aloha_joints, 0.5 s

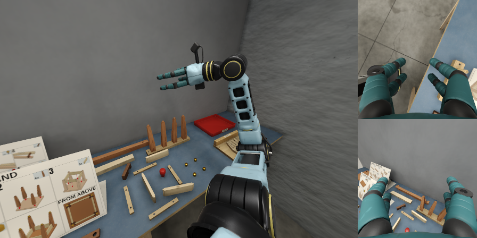R joints -22 68 89 120 90 -80 92, 381 -486 551, 97 2 -22, 4 -100 8, 112, tips 19 -66 131, 19 66 131, -19 66 131, -19 -66 131. L joints 97 35 -109 97 81 -97 -121, 486 227 137, 1 44 -90, 100 -3 0, 46, tips 19 31 131, 19 -31 132, -19 -31 132, -19 31 132. Torso joints 726. Base. Head -59 28. Camera 102 -79 634, 46 -75 -47, -85 -52 0
[1.695, 0.611, -1.900, 1.686, 1.411, -1.692, -2.110, 0.41, 0.019, 0.031, 0.131, 0.019, -0.031, 0.132, -0.019, -0.031, 0.132, -0.019, 0.031, 0.132, -0.380, 1.179, 1.545, 2.089, 1.563, -1.390, 1.611, 1.00, 0.019, -0.066, 0.131, 0.019, 0.066, 0.131, -0.019, 0.066, 0.131, -0.019, -0.066, 0.131, 0.726, 0.000, 0.000, 0.000, -1.022, 0.487]

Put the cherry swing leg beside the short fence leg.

[1.695, 0.616, -1.901, 1.690, 1.410, -1.690, -2.110, 0.41, 0.019, 0.031, 0.131, 0.019, -0.031, 0.132, -0.019, -0.031, 0.132, -0.019, 0.031, 0.132, -0.380, 1.180, 1.547, 2.092, 1.562, -1.391, 1.614, 1.00, 0.019, -0.066, 0.131, 0.019, 0.066, 0.131, -0.019, 0.066, 0.131, -0.019, -0.066, 0.131, 0.726, 0.014, -0.137, -0.197, -1.022, 0.487]
